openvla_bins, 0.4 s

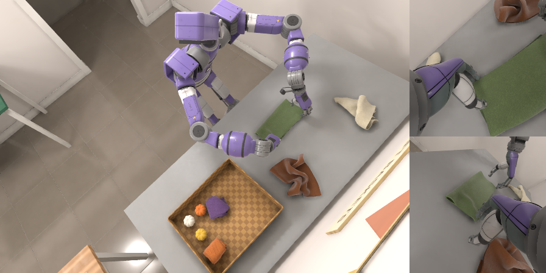R 333 58 1312, 14 47 87, 61 -73 30, 54, tips 15 13 124, 21 81 125, 4 82 125, -13 81 122. L 507 -149 1378, 4 26 97, -67 -71 22, 59, tips 14 -12 124, 21 -86 125, 4 -86 125, -13 -82 122. Base. Camera 1311, -19 -41 -89

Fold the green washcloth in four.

137 115 128 132 133 128 145 128 128 128 128 128 128 128 128 128 128 128 128 110 126 126 124 160 170 145 128 128 128 128 129 128 128 129 128 128 128 128 128 128 128
